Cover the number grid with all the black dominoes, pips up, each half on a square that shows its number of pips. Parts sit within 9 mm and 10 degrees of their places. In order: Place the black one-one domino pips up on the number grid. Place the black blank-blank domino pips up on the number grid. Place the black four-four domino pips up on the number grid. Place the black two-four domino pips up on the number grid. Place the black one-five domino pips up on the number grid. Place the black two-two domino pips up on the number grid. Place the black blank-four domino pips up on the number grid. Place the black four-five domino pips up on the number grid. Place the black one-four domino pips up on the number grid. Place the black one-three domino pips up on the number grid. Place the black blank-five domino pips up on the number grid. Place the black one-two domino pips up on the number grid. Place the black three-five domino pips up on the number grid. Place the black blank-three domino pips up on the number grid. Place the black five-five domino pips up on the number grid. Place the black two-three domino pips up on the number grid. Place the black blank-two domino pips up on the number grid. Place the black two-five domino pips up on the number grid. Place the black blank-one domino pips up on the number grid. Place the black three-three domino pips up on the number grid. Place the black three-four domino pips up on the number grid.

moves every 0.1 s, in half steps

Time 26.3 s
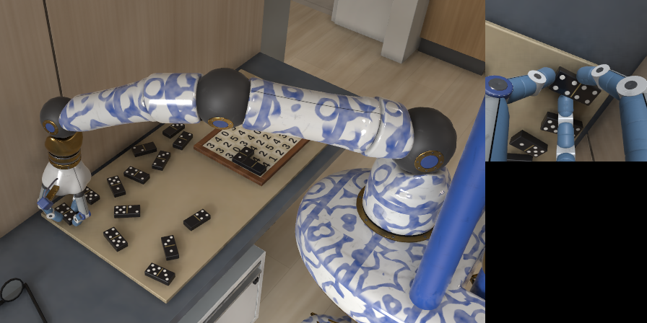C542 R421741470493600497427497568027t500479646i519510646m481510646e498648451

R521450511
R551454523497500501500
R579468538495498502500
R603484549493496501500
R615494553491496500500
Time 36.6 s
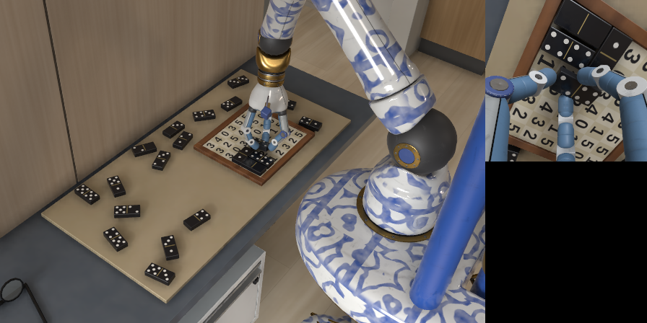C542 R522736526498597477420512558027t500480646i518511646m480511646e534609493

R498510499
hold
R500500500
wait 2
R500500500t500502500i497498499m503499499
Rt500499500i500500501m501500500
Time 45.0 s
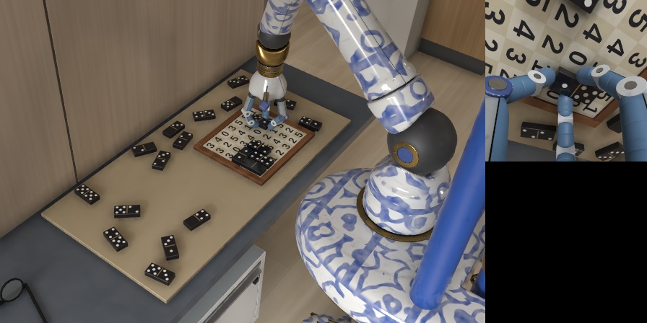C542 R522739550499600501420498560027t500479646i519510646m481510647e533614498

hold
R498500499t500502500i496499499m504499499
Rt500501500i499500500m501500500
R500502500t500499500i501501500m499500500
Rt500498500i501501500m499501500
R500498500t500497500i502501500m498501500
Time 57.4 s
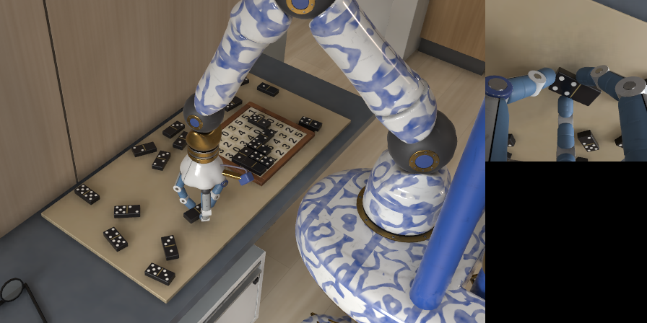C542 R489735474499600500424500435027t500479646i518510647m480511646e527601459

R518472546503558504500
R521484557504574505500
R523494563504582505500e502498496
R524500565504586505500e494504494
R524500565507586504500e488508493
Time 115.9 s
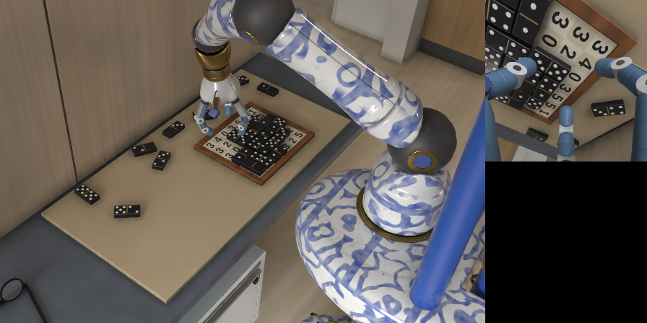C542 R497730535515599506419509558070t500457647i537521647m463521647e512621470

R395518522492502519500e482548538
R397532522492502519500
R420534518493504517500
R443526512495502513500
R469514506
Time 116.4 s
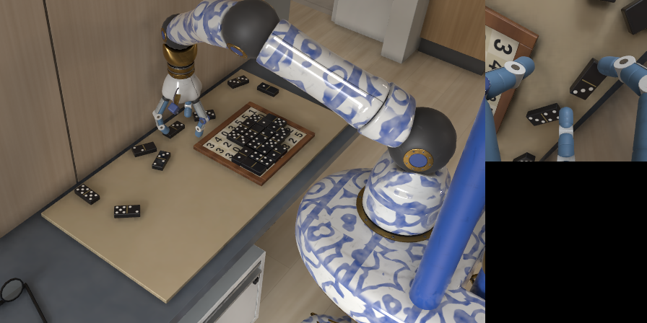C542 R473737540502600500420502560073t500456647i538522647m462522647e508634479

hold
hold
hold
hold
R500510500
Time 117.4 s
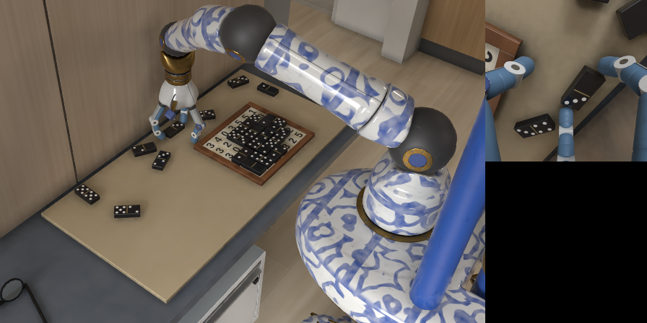C542 R472741540501600500420501560073t500456647i538522647m462522647e507637481

hold
hold
Rt500505500i496497500m505497500
hold
Rt500505500i496497500
Rt500502500
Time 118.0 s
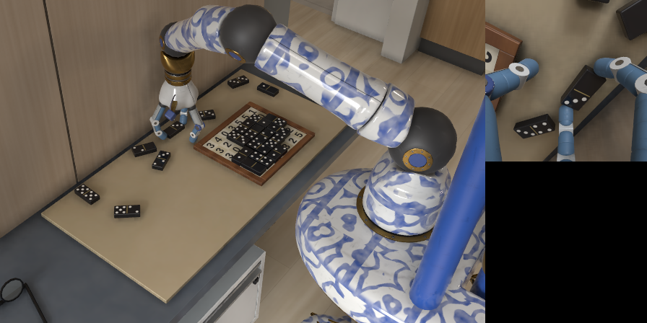C542 R472742540501600500420501560063t500460647i535520647m466519647e507637481

Rt500504499i495497499m505497499
hold
Rt500504499i495498499m505498499
Rt500500501i498500500m501501500
Rt500499501i498501500
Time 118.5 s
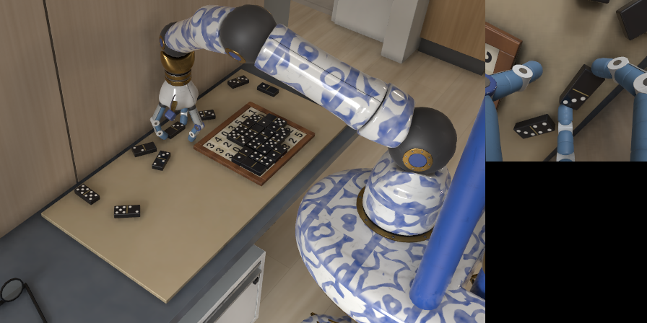C542 R472742540501600500420501560059t500464646i534518647m467518647e507637481

hold
R502486501t500499500
R504464500i497500500
R518452501497502501500
R543458501494500499500m503500500
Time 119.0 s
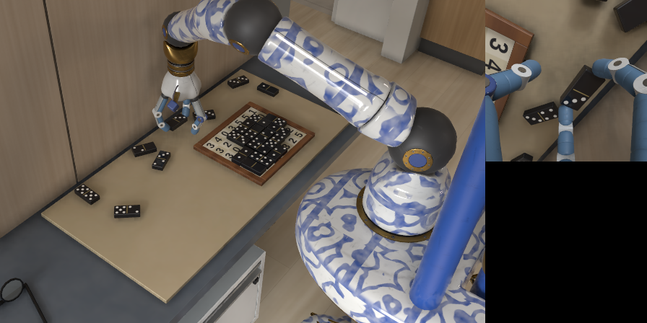C542 R475734540500600498420501560061t500462647i534519647m466519647e509632480

R567472502492500498500
R582486504490500497500i497500499m503500499e524466511
R591496504488500498500e523474517
R594502503488498498500i496499499m504500499
R582504504490498497500
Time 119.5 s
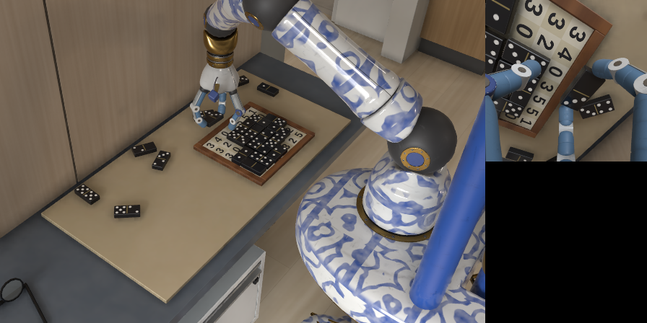C542 R497732541502599489420508559061t500462647i533519647m466519647e516623484

R563504502492500498500
R536502501m504499499
R516500500496500498500
R503500499i496499500
Ri495499500
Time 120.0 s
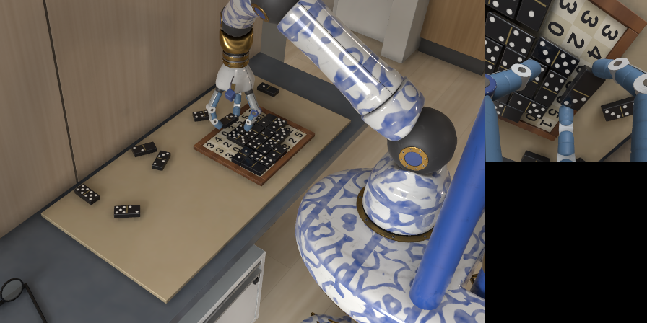C542 R504732541503599486420511559060t500462647i534519647m467519646e519621487

Rm505499500
Ri495499499
R500504500
R502514501499500502500
R502520501i495499499
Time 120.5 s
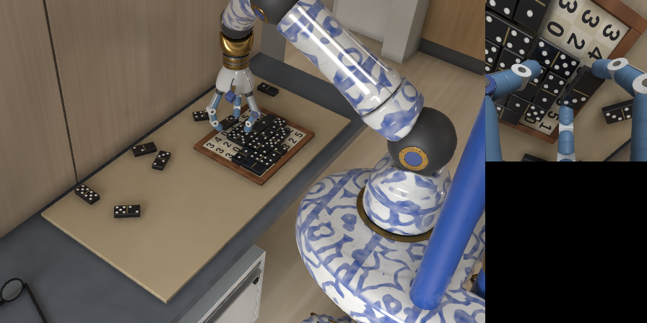C542 R504735541502599485420511559060t500462647i533519647m467519647e519622488

R500518500m505498499
R500510500m506498499
R502504501
R504502500m506499498
R504502500
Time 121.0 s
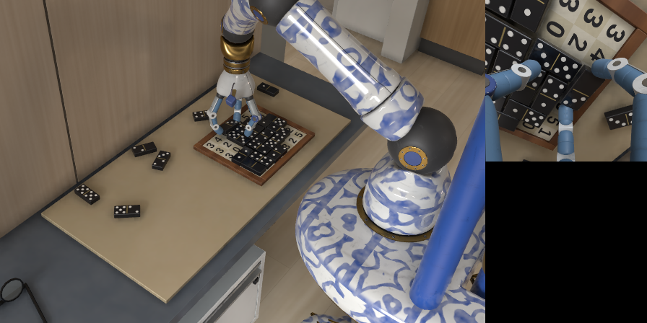C542 R505737541502599485420510559060t500462647i533519647m467519647e518623489

R504502500i494499498
R505504498
R505504498m506499499
hold
hold
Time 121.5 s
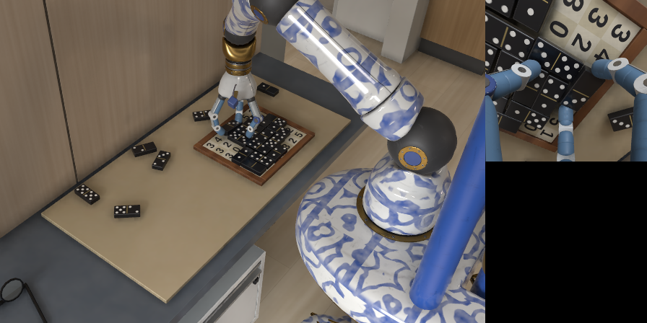C542 R505738541502599485420510559060t500462647i533519646m467519646e519623489

hold
R500500500t500494500i500503500m501502500
Rt500493500i501504500m499503500
R500502500i502504500m498504500
Ri502503500m498503500
Ri503502500m497502500
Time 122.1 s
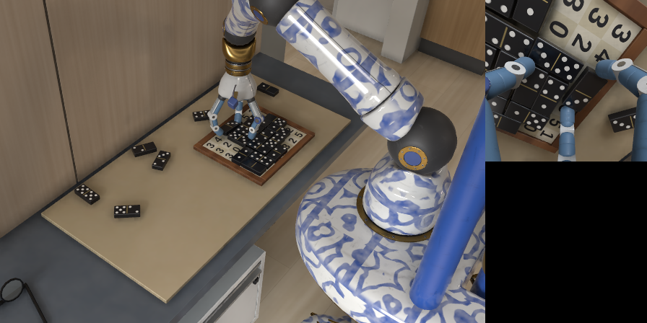C542 R505738541502599485420510559069t500456647i535523646m465522646e518624489

R500496500i503500500m497500500
R500486500m497500500
R500478500i502499500
R500476500
R500480500
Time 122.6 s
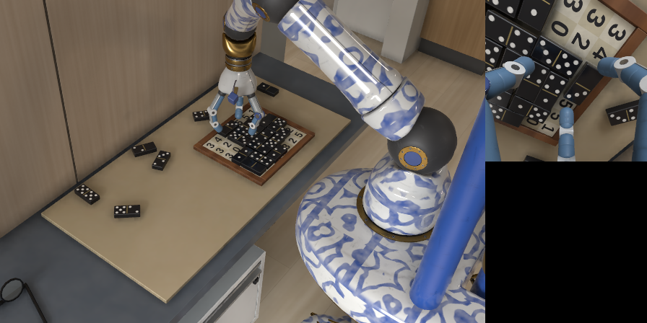C542 R505734541502599485420510558072t500456647i538522646m462522646e519621488

hold
R501496498
hold
hold
R498494499t500503500i498499500m502498500
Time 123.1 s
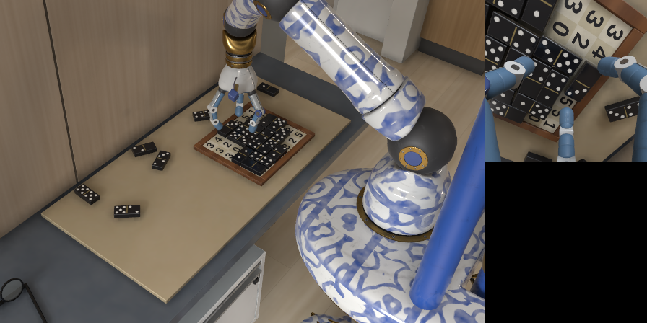C542 R506733540502599485420510559073t500456647i538522646m462523646e520620488

R491488495t500508500i493496500m507495500
R469486478502500501500t500512500i490494500m510494500
R443488458504500500500t500512500i490494500m510494500e481494456
R422494439504502500500t500502500i499499500m502499500e472500442
R406498431504502500500t500503499i496498499m504498499
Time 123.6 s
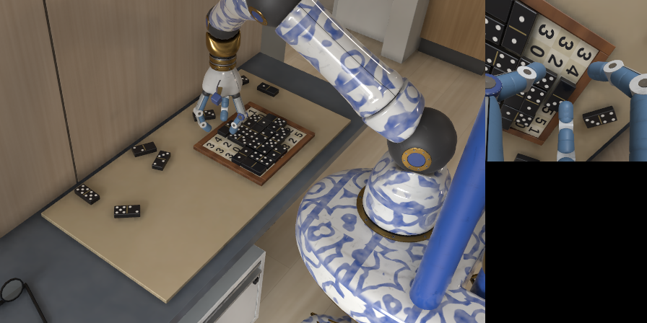C542 R494730532502599487420509559049t500468647i529517646m471516646e516619479

R402498429504502500500t500503500i497498500m503498500
R401498426506502501500t500503500i497498500m503498500
R401500423505502503500t500503500i497498500m503498500
R401500426505502503500t500501500i498499500m501499500e473524445
R401500426504502500500t500503499i497498499m503498499e472532446
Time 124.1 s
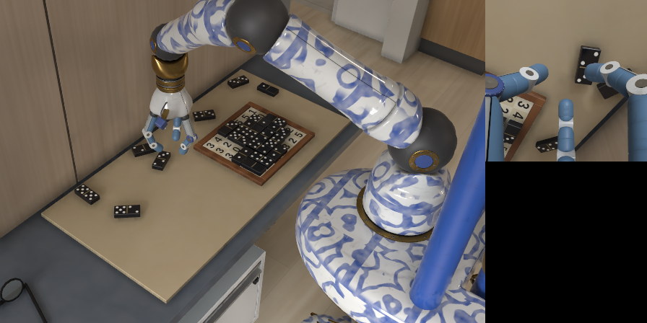C542 R468730513501600493421506561043t500471646i526515646m475514646e509623464

R401500426504502500500t500501500i499500500m500500501e474536452
R401508426505502503500e473542458
R401518426505502503500t500499501i501500501m499501501e474552463
R403526427505502503500e472564471
R408530430504500502500
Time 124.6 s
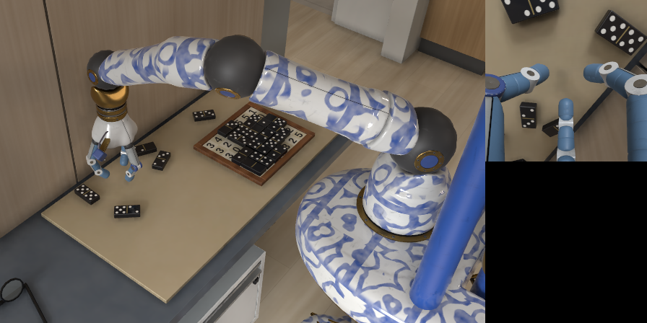C542 R441733493501600498422502563042t500471647i525514646m475515647e501637453

R427524447504500502500
R448518462
R474508481
R491502495
hold
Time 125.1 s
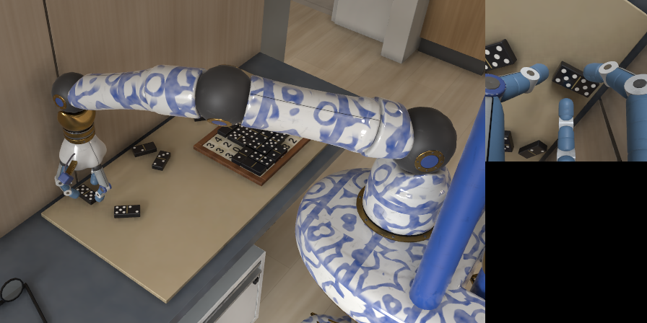C542 R429737484501600499422501563042t500471647i525514647m475515647e498648452

hold
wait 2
R502500501
hold
hold
R502510501
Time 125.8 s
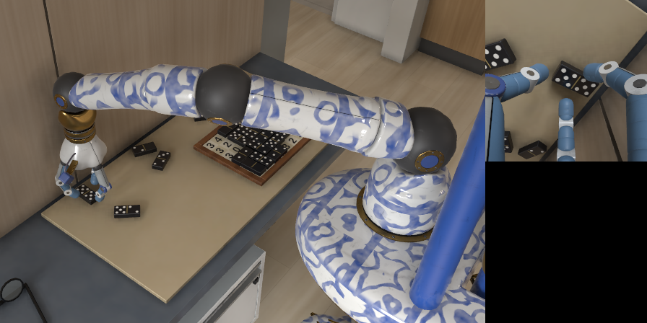C542 R429738484500600499422501563042t500471647i525514647m475515647e498648452

R502520501
R501520503
R499512502
hold
R500502500
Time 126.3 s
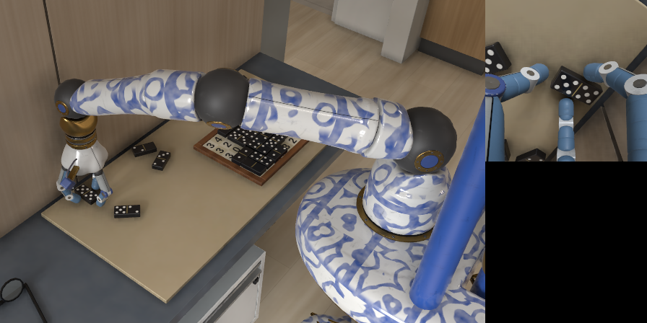C542 R429741484501600499422501563042t500471647i525514647m475515647e498650453

hold
hold
Rt500504500i497499500m503498500
Rt500506500i496498500m505497500
Rt500506500i496498500
Rt500506500i496498500m505497500
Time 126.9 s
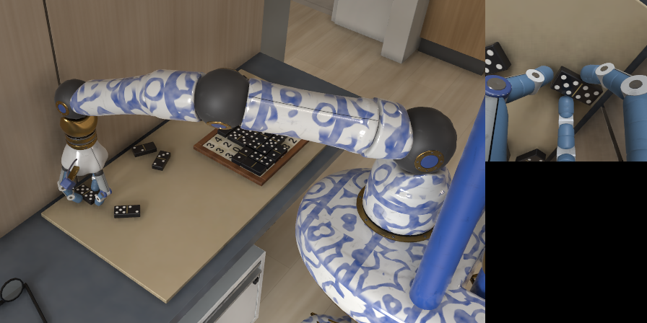C542 R429741484501600499422501563034t500476647i522513647m478512647e498650453

Ri496498500m504498500
Rt500502499i499500499m502499499
Rt500504498i495497498m506497497
Rt500505497i494496497m507496496
Rt500505498m506496497
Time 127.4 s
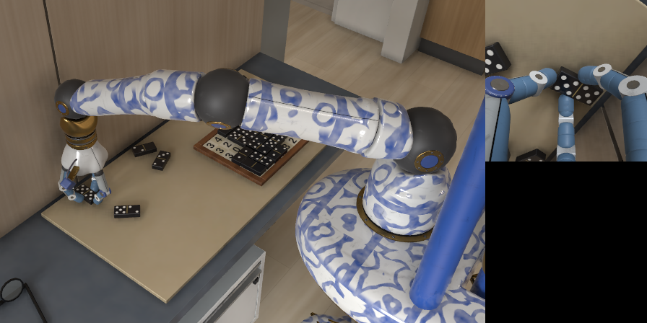C542 R429741484501600499422501563027t500480646i520511646m482511646e498650453

Ri494497498
R500494500500502500500m505497498
R502472501
R508452507501504498500
R528448524501516498500
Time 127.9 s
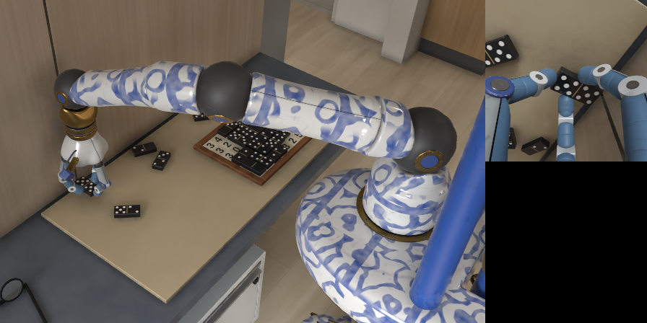C542 R430735486501600500424501566026t500480646i520511646m482510646e499646453

R550460546500528496500
R570476563499538493500e512462504
R584490575500546491500
R589498580499550490500
R589498580498550492500
